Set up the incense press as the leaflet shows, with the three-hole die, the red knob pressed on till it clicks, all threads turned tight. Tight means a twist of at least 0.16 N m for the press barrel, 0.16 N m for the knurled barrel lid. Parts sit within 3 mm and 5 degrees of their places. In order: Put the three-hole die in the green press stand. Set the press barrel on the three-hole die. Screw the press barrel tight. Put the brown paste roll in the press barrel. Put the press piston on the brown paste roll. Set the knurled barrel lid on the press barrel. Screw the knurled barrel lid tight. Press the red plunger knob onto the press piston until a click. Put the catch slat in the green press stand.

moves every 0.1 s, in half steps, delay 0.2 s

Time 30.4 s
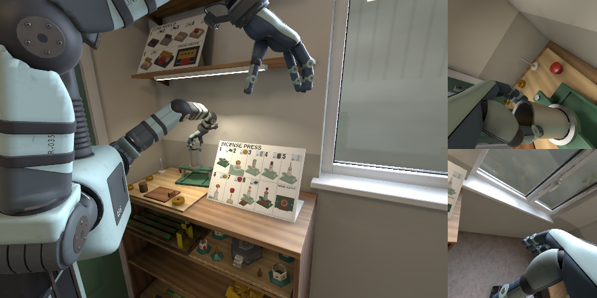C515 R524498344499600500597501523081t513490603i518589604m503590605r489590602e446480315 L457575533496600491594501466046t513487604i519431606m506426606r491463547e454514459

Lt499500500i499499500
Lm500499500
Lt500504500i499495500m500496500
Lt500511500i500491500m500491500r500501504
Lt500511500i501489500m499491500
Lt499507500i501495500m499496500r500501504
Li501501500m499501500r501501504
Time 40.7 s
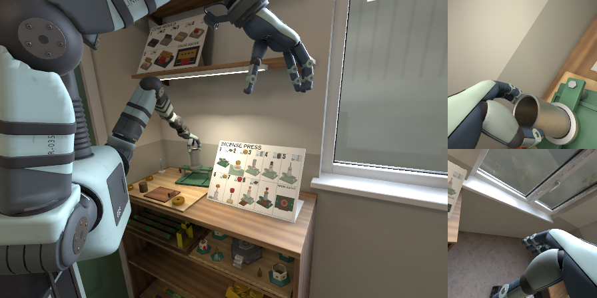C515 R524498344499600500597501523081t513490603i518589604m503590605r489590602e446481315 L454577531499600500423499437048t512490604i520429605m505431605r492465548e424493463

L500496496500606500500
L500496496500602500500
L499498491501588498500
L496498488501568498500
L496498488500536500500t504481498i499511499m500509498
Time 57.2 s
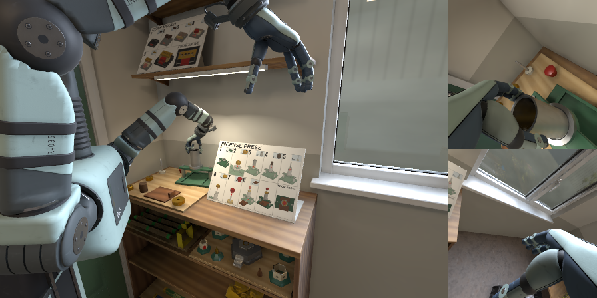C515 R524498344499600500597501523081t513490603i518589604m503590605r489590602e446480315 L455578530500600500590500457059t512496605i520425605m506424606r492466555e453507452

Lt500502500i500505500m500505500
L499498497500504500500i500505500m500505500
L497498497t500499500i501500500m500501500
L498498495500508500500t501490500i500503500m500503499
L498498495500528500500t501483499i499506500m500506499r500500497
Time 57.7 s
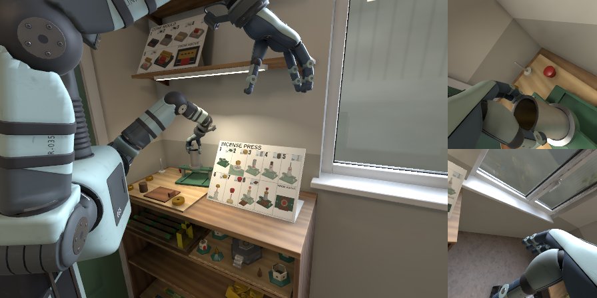C515 R524498344499600500597501523081t513490603i518589604m503590605r489590602e446480315 L455578530500600500589500454052t512496605i520430605m505430606r492466555e453507451

L496498494500552500500t501480498i499510499m500509498e501482464
L493498495501576498500
L495498496501594498500t499481498i499511499m500510498r500500498
L496496499501604498500t498481497i499511499r500500498
L498496499500604500500r500500498
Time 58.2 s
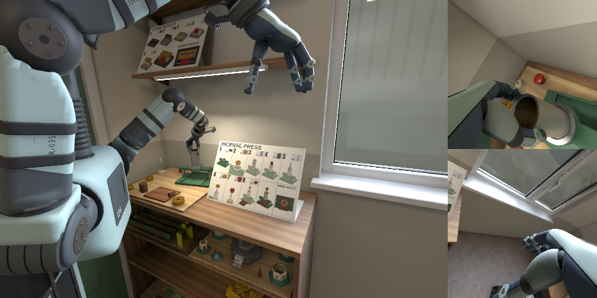C515 R524498344499600500597501523081t513490603i518589604m503590605r489590602e446481315 L454578530500600500561500421048t514492605i520430605m506431605r492466552e451500443

L497496501500604500500r500500498
L499496502501606498500
L499496502501606498500r500500498
L499496502501606498500e427492575
L499496504501606498500
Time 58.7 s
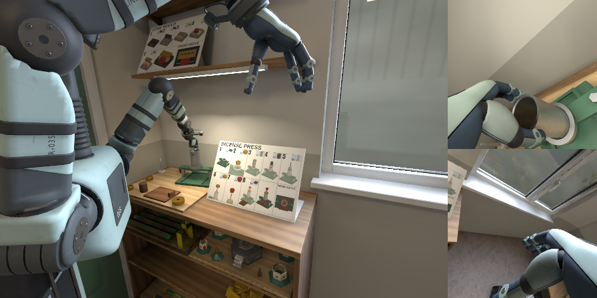C515 R524498344499600500597501523081t513490603i518589604m503590605r489590602e446481315 L454578531499600499480499402048t513492605i520430605m506431605r492466550e440493447

L499496504501606498500r499499499
L497496503501606498500
L497496503503606499500
L499496502503606499500
L500496500500604500500r500499499
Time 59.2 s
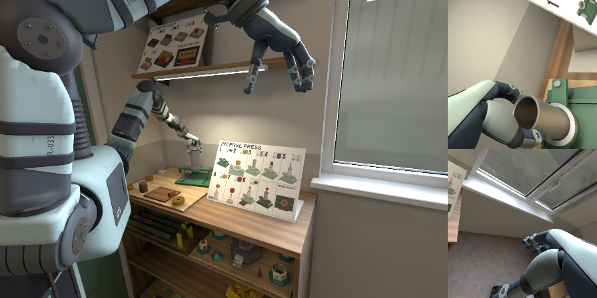C515 R524498344499600500597501523081t513490603i518589604m503590605r489590602e446481315 L455578531500600500405500470048t513492605i520431605m506432605r491465548e418499473

L499498497500588500500
L496498494502568501500
L496498494502538501500
hold
L495498496500502500500
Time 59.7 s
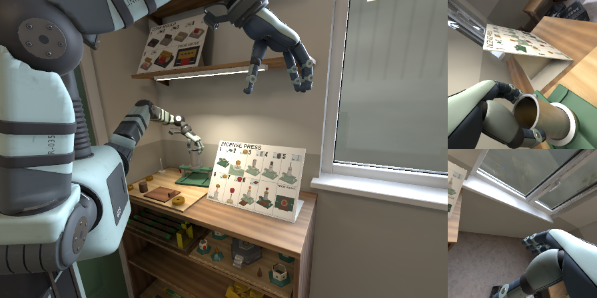C515 R524498345499600500597501523081t513490603i518589604m503590605r489590602e446481315 L456579531500600500411500546048t513492604i520431605m506431605r491464547e408517489

hold
Lt500486499i499508500m500507499
L495498496500498500500t500495500i500503500m500503500
L494498493500496500500t500501500i500500499m500501500
L491498495i500499500m500500499
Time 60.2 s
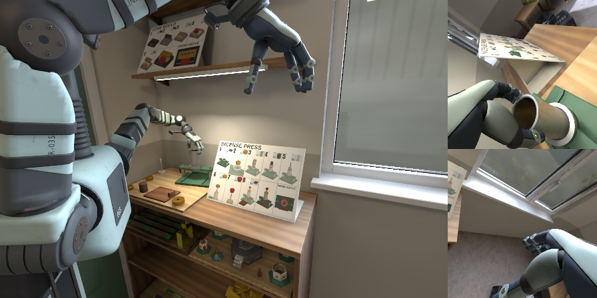C515 R524498344499600500597501523081t513490603i518589604m503590605r489590602e446481315 L456578531500600500412500548048t512492604i520431605m506431605r491464547e408518489

L491498495499494502500t501501500m500500499
L492498493499472502500t501501500m501500500
L492498493500448500500t501503500i500498500m500499500
L495496492500422500500t501506500i500494500m500495500r500501502e540420432
L500498494500402500500i500493500m500495500r500501504
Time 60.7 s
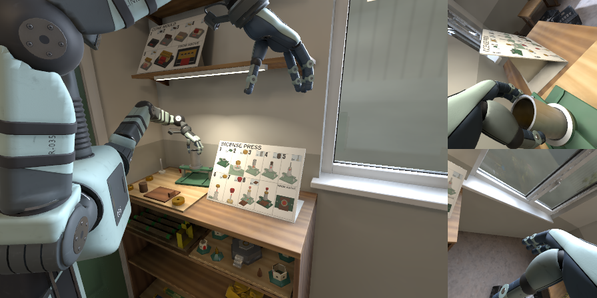C515 R524498345499600499597501523081t513490603i518589604m503590605r489590602e446481315 L455578530500600500406500534053t512494604i520428606m506427605r491464547e412509483

L501498496500394500500i500496500m500496500r500500505
L503498499500394500500t500501500i500499500m500499500r500501505
L504498500499394502500i500501500r500501504
L506498500501396503500r500501503
L504496500501396503500
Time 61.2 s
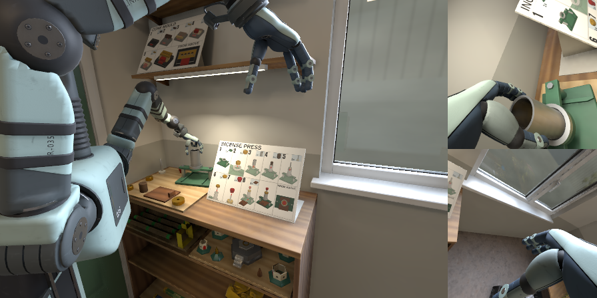C515 R524498344499600500597501523081t513490603i518589604m503590605r489590602e446481316 L455579530500600499415500447065t512499604i520422606m506422605r491465553e426493461

L504496501500394500500r500500501
L501498503500394500500
L501500503500394500500
L500498500500394500500
L500498500499394502500
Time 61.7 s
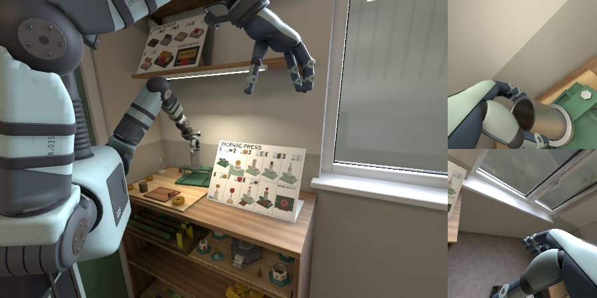C515 R524498344499600500597501523081t513490603i518589604m503590605r489590602e446481316 L456578530500600499494499400064t512499604i520422606m506422605r491466555e445496444

L497500501499394502500
L496502500499398502500
L494500500500412500500
L493498497500432500500
L493498495500462500500
